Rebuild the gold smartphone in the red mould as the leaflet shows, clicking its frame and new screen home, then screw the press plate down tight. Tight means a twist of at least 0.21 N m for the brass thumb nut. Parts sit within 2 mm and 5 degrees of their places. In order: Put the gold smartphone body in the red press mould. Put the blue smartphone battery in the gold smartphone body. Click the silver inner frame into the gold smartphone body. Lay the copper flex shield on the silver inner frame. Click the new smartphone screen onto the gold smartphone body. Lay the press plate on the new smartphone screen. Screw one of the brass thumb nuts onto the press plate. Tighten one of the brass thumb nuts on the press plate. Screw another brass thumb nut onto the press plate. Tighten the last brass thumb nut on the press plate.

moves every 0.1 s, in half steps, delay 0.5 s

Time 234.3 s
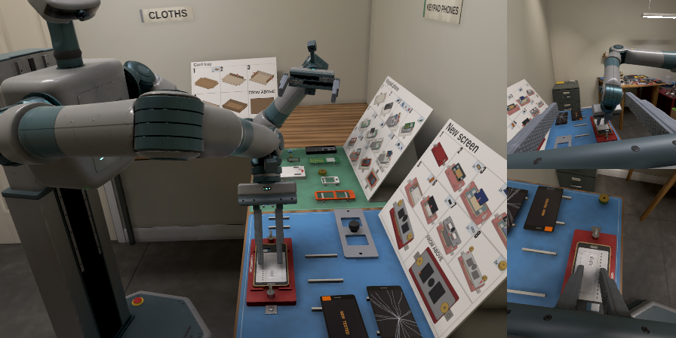C525 R498639423496584445400500507030e462547393 L531568504476507403403488523128e489622586

R494472551531422531500
R491486555531420529503
R492494557531418524500
R489496556532418521500
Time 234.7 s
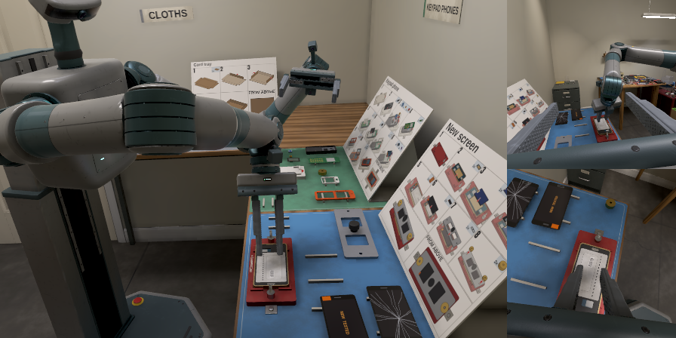C525 R498632424497587451401491491034e458542389 L531568504476507403403488523128e489622586

R491498555532416517500
R492498552530416513503e488520477
R492498552530416509500
R492498552531416506500
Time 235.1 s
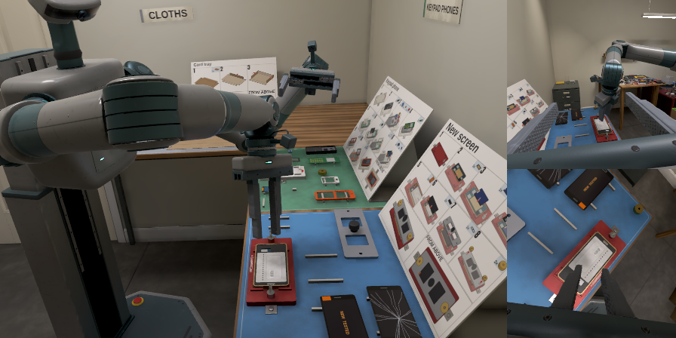C525 R498626431498594467417480447037e455539385 L531568504476507403403488523128e489622586

R492498552530416502500
R492498552531414499500
R492498552529414495500
R492498552529414491500
